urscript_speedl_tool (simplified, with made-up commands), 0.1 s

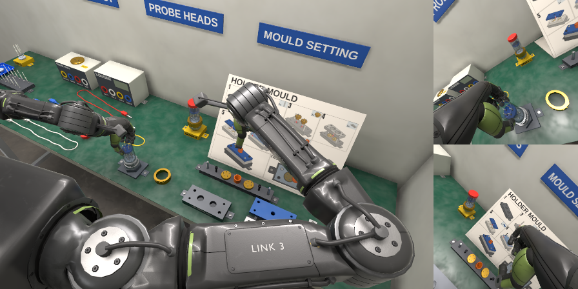R 76 514 505, 0 100 0, 26 0 97, 28, tips 16 17 106, 16 76 108, 6 44 74, -10 41 66, -21 39 59. L -279 624 566, 2 100 -1, -31 0 -95, 35, tips 15 -22 124, 21 -72 125, 4 -72 125, -12 -67 122, -28 -69 109. Camera 738, 1 73 68, 100 -2 0

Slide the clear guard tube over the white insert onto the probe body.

right: speedl(in_tool([0.000, 0.000, 0.000, 0.00, 0.00, 0.00]), a=5)
right: rq_move(181)
right: set_thumb([0.000, 0.000, 0.000])
right: set_index([0.000, 0.000, 0.000])
right: set_middle([0.000, 0.000, 0.000])
right: set_ring([0.000, 0.000, 0.000])
right: set_little([0.000, 0.000, 0.000])
left: speedl(in_tool([0.000, 0.000, 0.000, 0.00, 0.00, 0.00]), a=5)
left: rq_move(151)
left: set_thumb([-0.001, 0.025, 0.001])
left: set_index([0.001, -0.021, 0.000])
left: set_middle([0.000, -0.021, -0.001])
left: set_ring([0.000, -0.037, 0.000])
left: set_little([-0.001, -0.034, 0.000])
